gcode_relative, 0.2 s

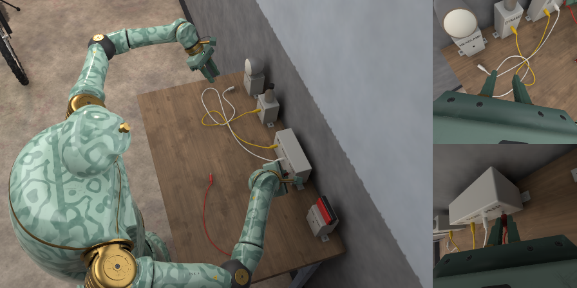R 659 8 58, 59 38 -72, -1 -88 -47, 11. L 544 453 140, 42 -42 -81, -71 -70 -1, 34. Base. Camera 241 -531 1226, 17 52 -84, 95 -30 0

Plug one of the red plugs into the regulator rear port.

T1 G91 G1 X5.0 Y-0.5 Z0.2 A0.0 B0.2 C0.1 S0.5
